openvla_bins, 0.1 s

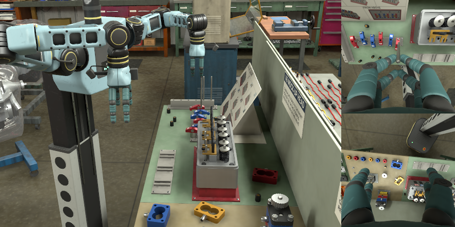R -143 -12 1125, 2 92 40, -3 -40 92, 112, tips 19 -66 131, 19 66 131, -19 66 131, -19 -66 131. L 115 -177 1678, 3 91 40, -7 40 -91, 3, tips 19 10 131, 19 -9 131, -19 -6 130, -19 6 130. Base. Camera 831, -2 -92 -40

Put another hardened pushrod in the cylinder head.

128 128 128 128 128 128 255 128 128 128 128 128 128 128 128 128 128 128 128 128 133 104 128 128 128 0 128 128 128 128 128 128 128 128 128 128 128 128 128 128 128
